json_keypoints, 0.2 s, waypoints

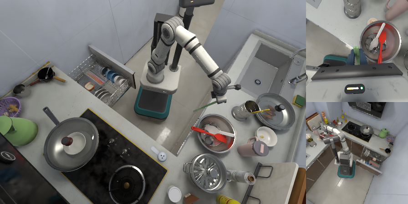R 324 460 1065, -3 38 -92, 97 25 8, 13. Base. Camera 775 102 1857, -40 -6 -92, -22 98 3
{"arm": {"points": [326.7, 414.0, 1175.5, 307.7, 455.8, 1063.4, 339.6, 464.0, 1065.9]}, "base": [0.0, 0.0, 0.000]}

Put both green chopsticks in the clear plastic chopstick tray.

{"arm": {"points": [343.1, 357.4, 1151.1, 331.6, 387.9, 1034.6, 361.0, 394.0, 1037.2]}, "base": [-0.1, 0.0, 0.000]}
